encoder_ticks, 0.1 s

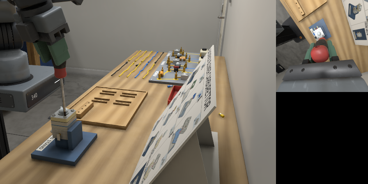R joints 47 23 87 18 78 -120, 413 -298 1082, 13 29 -95, 93 -38 1, 32. Torso joints 504. Base. Camera 707 -832 1221, -18 92 -36, 98 20 1
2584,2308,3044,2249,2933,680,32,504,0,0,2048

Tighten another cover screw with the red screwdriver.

2582,2307,3045,2244,2931,692,0,504,0,0,2048
